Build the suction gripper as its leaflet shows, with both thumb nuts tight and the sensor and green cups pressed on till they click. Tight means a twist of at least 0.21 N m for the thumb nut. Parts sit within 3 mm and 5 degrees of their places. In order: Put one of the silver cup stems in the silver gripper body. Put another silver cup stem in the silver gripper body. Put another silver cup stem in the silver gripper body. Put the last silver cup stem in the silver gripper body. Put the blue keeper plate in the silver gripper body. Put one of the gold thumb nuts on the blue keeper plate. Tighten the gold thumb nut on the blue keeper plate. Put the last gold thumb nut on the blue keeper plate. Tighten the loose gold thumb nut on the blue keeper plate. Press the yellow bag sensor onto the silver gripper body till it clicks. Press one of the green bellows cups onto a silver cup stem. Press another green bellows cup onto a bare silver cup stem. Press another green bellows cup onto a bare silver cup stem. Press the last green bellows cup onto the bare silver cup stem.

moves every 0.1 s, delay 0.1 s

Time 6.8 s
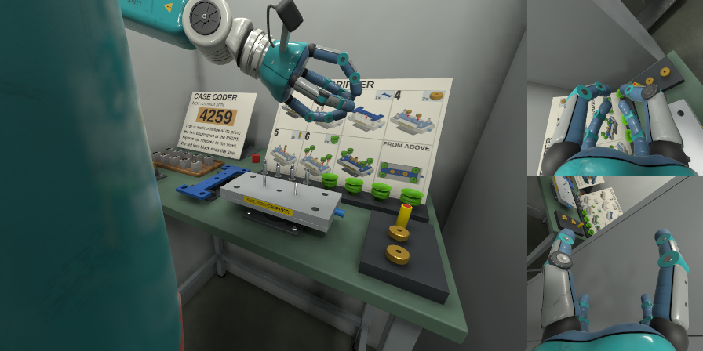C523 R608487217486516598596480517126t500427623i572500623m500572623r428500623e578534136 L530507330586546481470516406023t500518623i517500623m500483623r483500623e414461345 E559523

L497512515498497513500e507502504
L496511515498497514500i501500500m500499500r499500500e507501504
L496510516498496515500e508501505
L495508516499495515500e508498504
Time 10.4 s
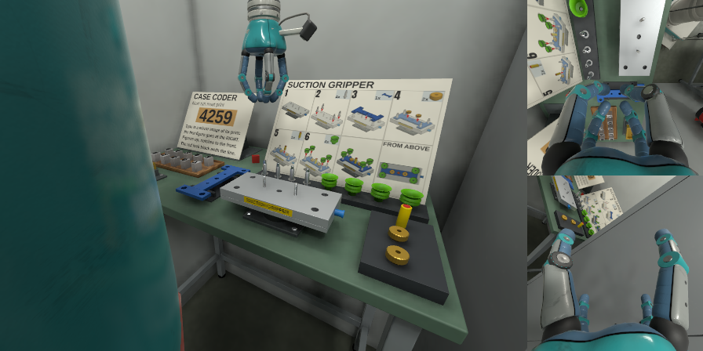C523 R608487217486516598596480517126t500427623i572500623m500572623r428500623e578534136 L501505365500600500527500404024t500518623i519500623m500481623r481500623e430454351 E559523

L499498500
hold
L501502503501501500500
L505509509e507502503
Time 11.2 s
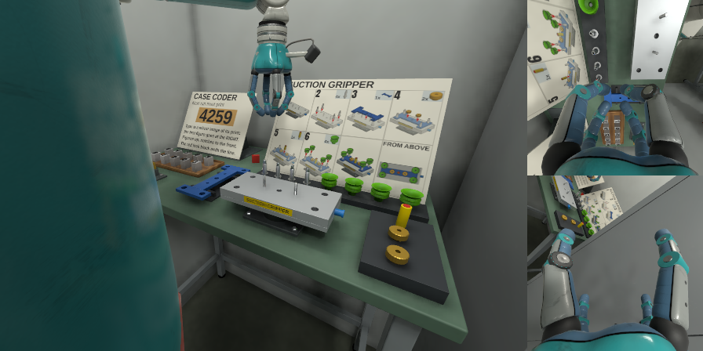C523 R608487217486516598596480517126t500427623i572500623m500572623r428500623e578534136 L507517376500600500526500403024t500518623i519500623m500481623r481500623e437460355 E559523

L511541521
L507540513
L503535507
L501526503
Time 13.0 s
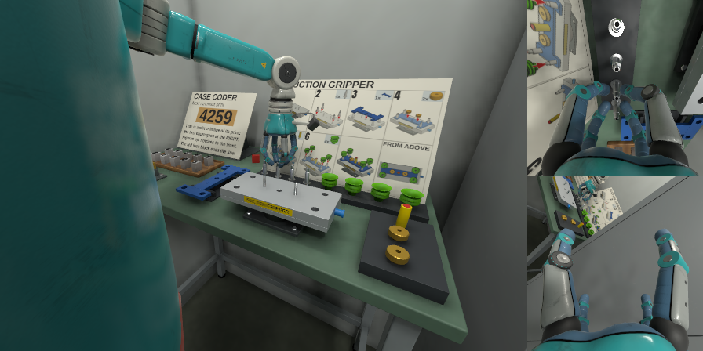C523 R608487217486516598596480517126t500427623i572500623m500572623r428500623e578534136 L511550385500600500526500403021t500517623i517500623m500483623r483500623e447476358 E559523

L499503499t500495500i495500500m500505500r505500500
Lt500495500i495500500m500505500r505500500
Lt500495500i495500500m500505500r506500500
L500498500t500500499i494500500m500506500r506500500
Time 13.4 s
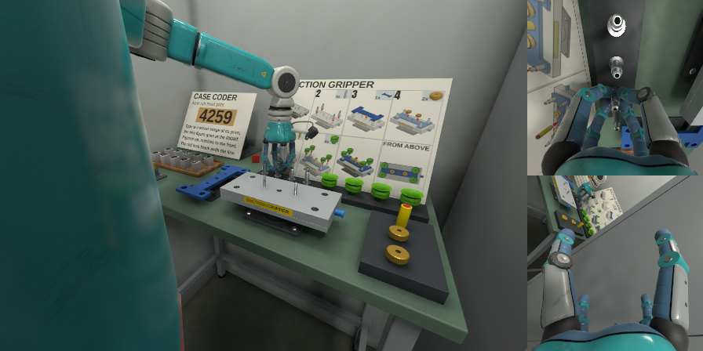C523 R608487217486516598596480517126t500427623i572500623m500572623r428500623e578534136 L511552385500600500526500403010t500511623i512500624m500488624r488500624e447477358 E559523

L500496500t500498499i497500499m500503499r503500499
L500486500t500493496i491500494m500509494r510500494
L500475499t500488494i485500490m500516490r516500489
L499469497t500487493i481500488m500519488r520500487
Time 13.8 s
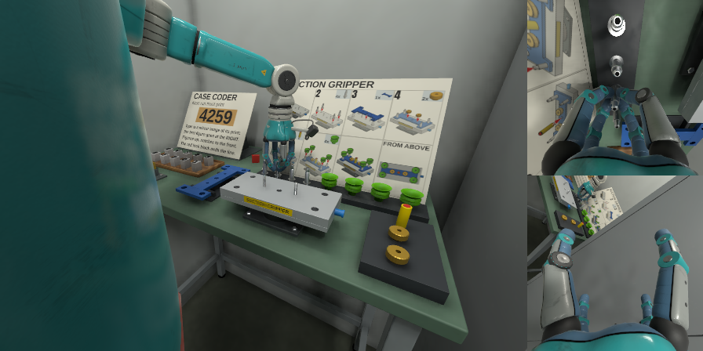C523 R608487217486516598596480517126t500427623i572500623m500572623r428500623e578534136 L511550385500600500526500403009t500511623i511500624m500489624r489500624e447476358 E559523

L495468494i482500489r519500488
L488472482
L480478470
L475484463
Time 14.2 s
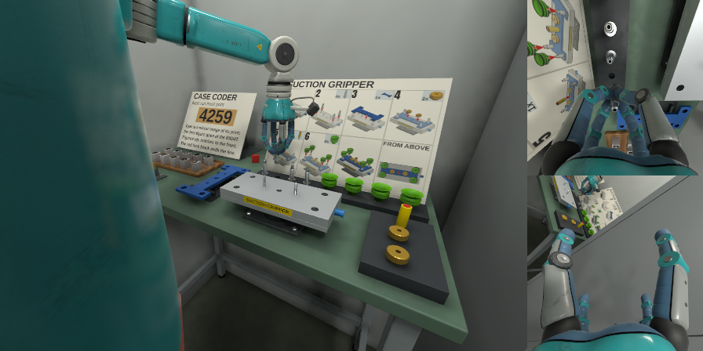C523 R608487217486516598596480517126t500427623i572500623m500572623r428500623e578534136 L509537382500600501526500403007t500510623i510500623m500490623r490500623e442469357 E559523

L475491463
L478497466
L481501471
L487504480
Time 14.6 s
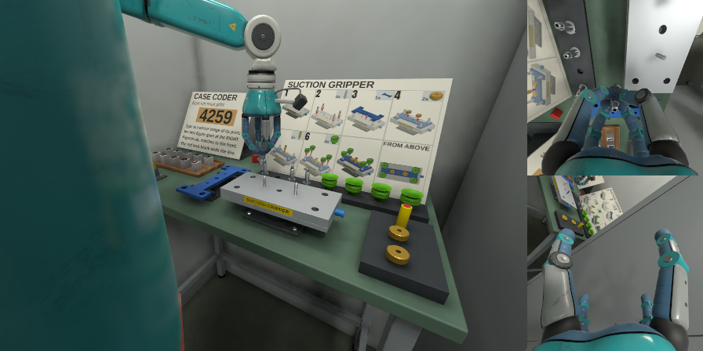C523 R608487217486516598596480518126t500427623i572500623m500572623r428500623e578534136 L498534364500600501526501403007t500510623i510500623m500490623r490500623e428459352 E559523

L492507488
L497505495
hold
hold
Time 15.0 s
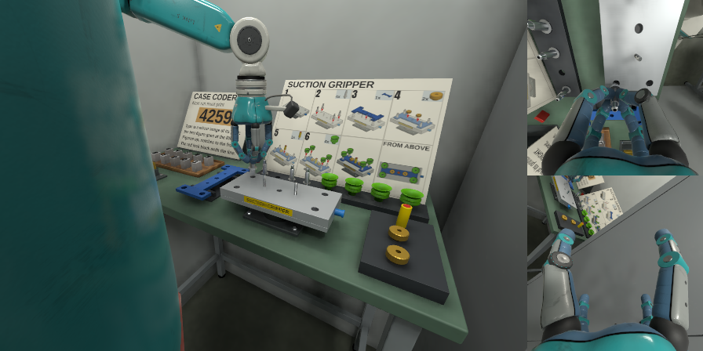C523 R608487217486516598596480517126t500427623i572500623m500572623r428500623e578534136 L495537360500600501526501403007t500510623i510500623m500490623r490500623e427458351 E559523

L499498500
hold
L500500499
L500502498
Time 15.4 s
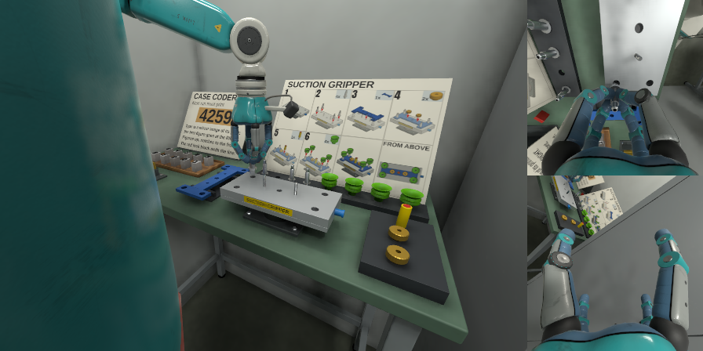C523 R608487217486516598596480517126t500427623i572500623m500572623r428500623e578534136 L495537360500600500526500403007t500510623i510500623m500490623r490500623e427459351 E559523

L500502499
L500502500
L500503500
L499505500
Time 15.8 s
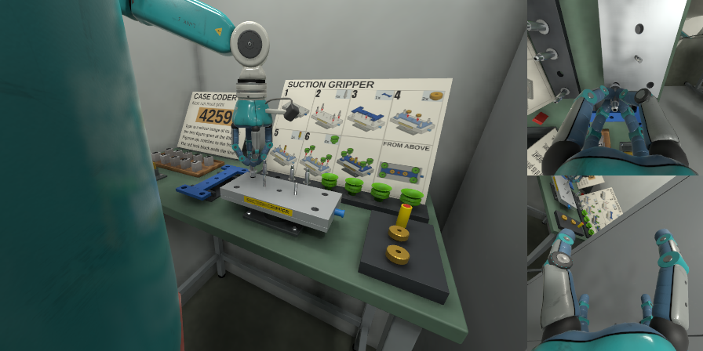C523 R608487217486516598596480517126t500427623i572500623m500572623r428500623e578534136 L495538360500600500526500403007t500510623i510500623m500490623r490500623e428460351 E559523

L499505500
L499504500
L500502500
hold
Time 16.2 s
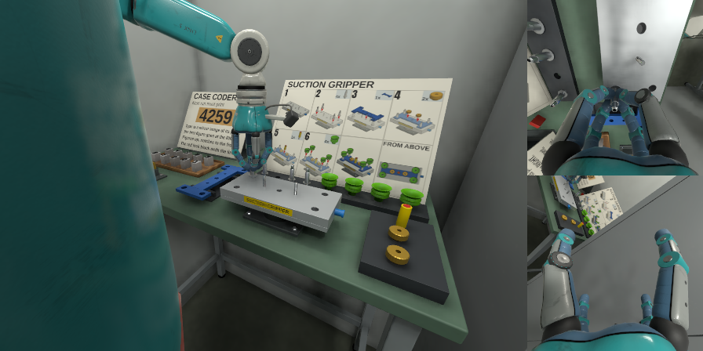C523 R608487217486516598596480517126t500427623i572500623m500572623r428500623e578534136 L495541360500600500526500403007t500510623i510500623m500490623r490500623e428461352 E559523

hold
Lt500491496i487500493m500514492r514500492
Lt500497499i495500498m500505498r505500498
Lt500501500i501500500m500499500r499500500
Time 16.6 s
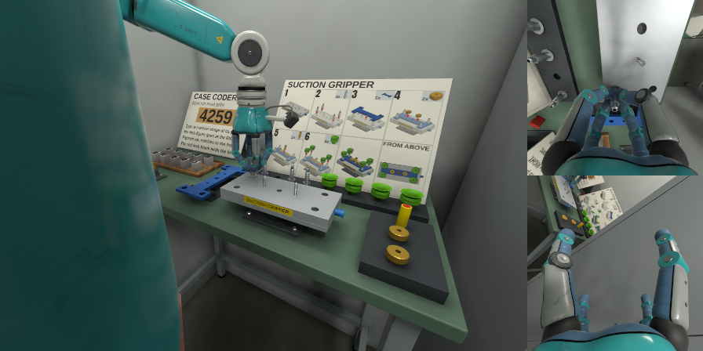C523 R608487217486516598596480517126t500427623i572500623m500572623r428500623e578534136 L495541360500600500526500403007t500510623i510500623m500490623r489500623e428461352 E559523

Lt500502500i502500500m500498500r498500500
L499500500t500503499i503500499m500497499r497500499
Lt500504500i504500500m500496500r496500500
Lt500507500i507500500m500493500r494500500
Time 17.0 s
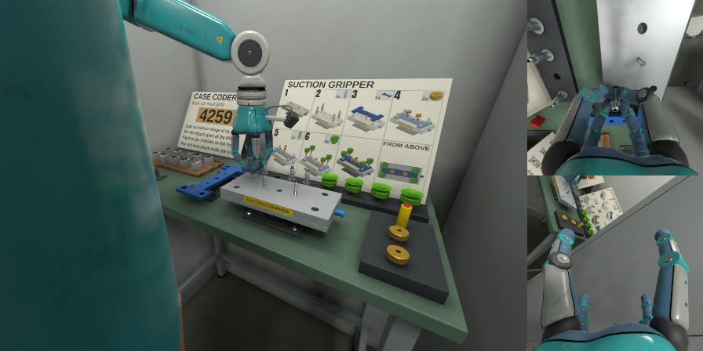C523 R608487217486516598596480517126t500427623i572500623m500572623r428500623e578534136 L495541360500600500526500403012t500513623i512500623m500487623r487500623e428461352 E559523

Lt500505500r495500500
hold
hold
L500496500
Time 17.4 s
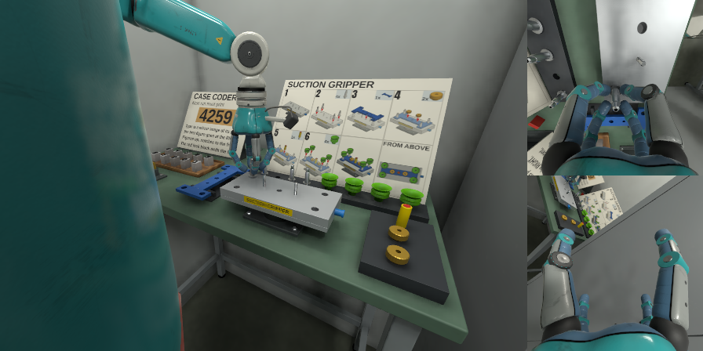C523 R608487217486516598596480517126t500427623i572500623m500572623r428500623e578534136 L495541360500600500526500403024t500519623i518500623m500481623r482500623e428461352 E559523

L500485500
L500474500
L499469499
L502470500
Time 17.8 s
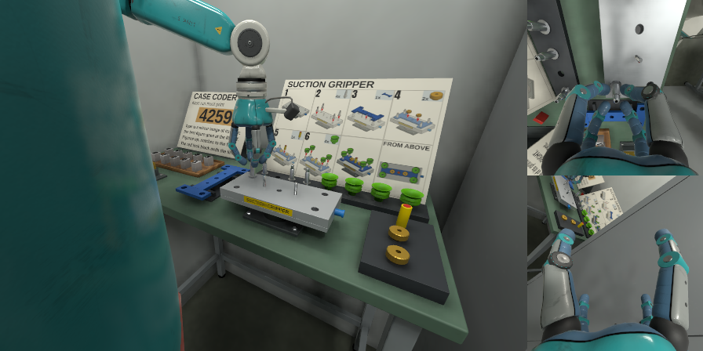C523 R608487217486516598596480517126t500427623i572500623m500572623r428500623e578534136 L495534360500600501526501403025t500519623i519500623m500481623r481500623e426457350 E559523

L517481507
L533494515e529517515
L541504518e538522517
L542509518e539522514
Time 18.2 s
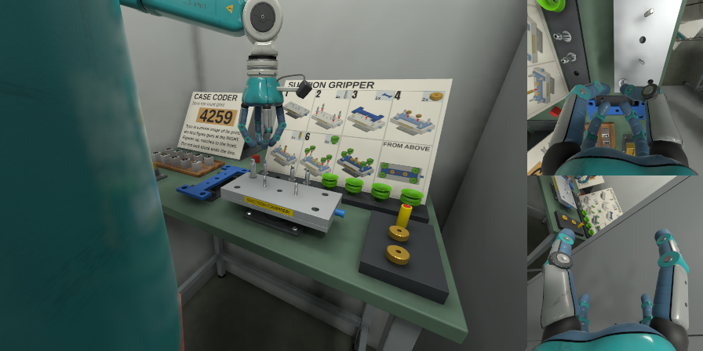C523 R608487217486516598596480517126t500427623i572500623m500572623r428500623e578534136 L505529364500600500526500403025t500519623i519500623m500481623r481500623e436463355 E559523

L540513517
L539515517
L534517515
L527518512
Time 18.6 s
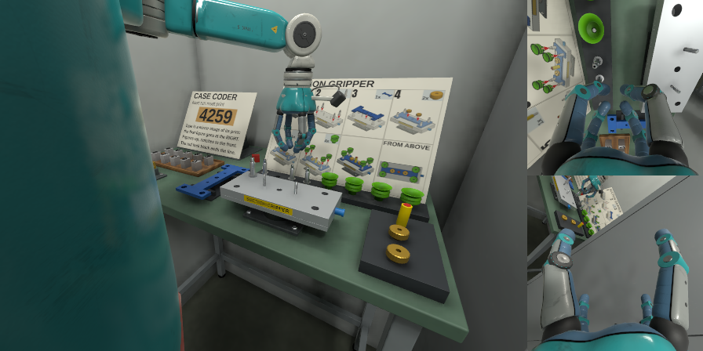C523 R608487217486516598596480517126t500427623i572500623m500572623r428500623e578534136 L520534371500600500526500403025t500519623i519500623m500481623r481500623e450470359 E559523

L517516507
L508513503
L502507501
hold
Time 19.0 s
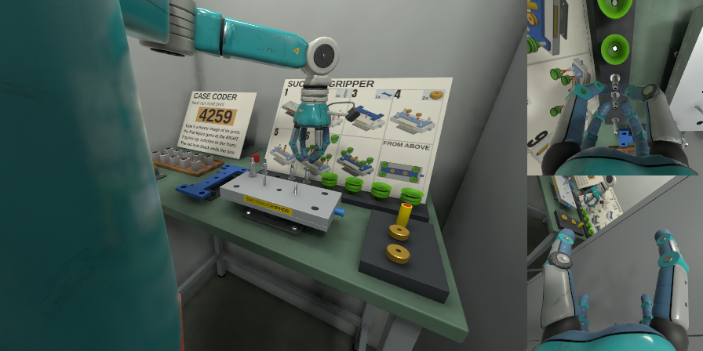C523 R608487217486516598596480517126t500427623i572500623m500572623r428500623e578533136 L529542375500600500526500403025t500519623i519500623m500481623r481500623e459476359 E559523

hold
hold
L499505499
L499512499
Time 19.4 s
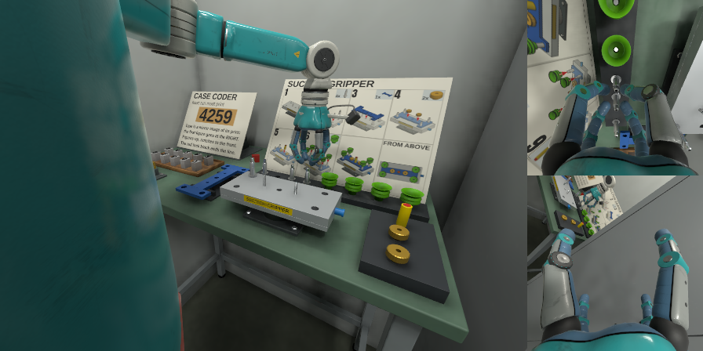C523 R608487217486516598596480517126t500427623i572500623m500572623r428500623e578534136 L529542375500600500526500403025t500519623i519500623m500481623r481500623e459477359 E559523

L500516500
L499517500t500496500i496500500m500504500r504500500
L499514499i495500500m500505500r505500500
L499508499t500495500m500505500r505500500
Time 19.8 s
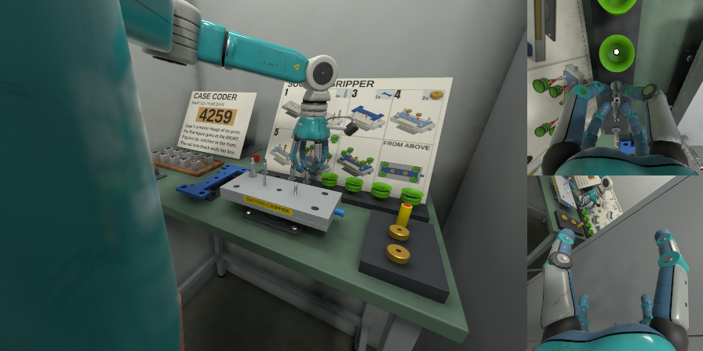C523 R608487217486516598596480517126t500427623i572500623m500572623r428500623e578534136 L529549375500600500526500403023t500518623i518500623m500481623r482500623e460479359 E559523

L500502500t500495500i495500500m500505500r505500500
Lt500496500i495500500m500505500r505500500
Lt500495500i495500500m500505500r505500500
Lt500495500i495500500m500506500r506500500
